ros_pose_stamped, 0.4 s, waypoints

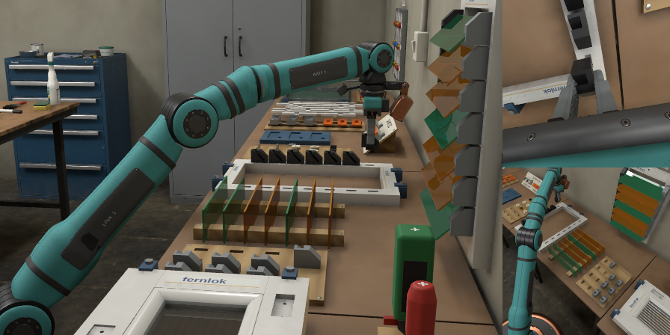R 975 291 106, 0 0 -100, 30 95 -1, 21. Base. Camera 393 -1343 483, 14 96 -26, 99 -15 -1
pose: {position: {x: 0.9754, y: 0.2911, z: 0.1065}, orientation: {x: -0.151, y: -0.989, z: 0.003, w: 0.002}}
gripper: {position: 0.0209}
base: {forward: 0.0000, left: 0.0000, turn_left: 0.000}

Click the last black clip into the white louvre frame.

pose: {position: {x: 0.9782, y: 0.2973, z: 0.0783}, orientation: {x: -0.149, y: -0.989, z: -0.001, w: 0.001}}
gripper: {position: 0.0000}
base: {forward: -0.0001, left: -0.0001, turn_left: 0.000}
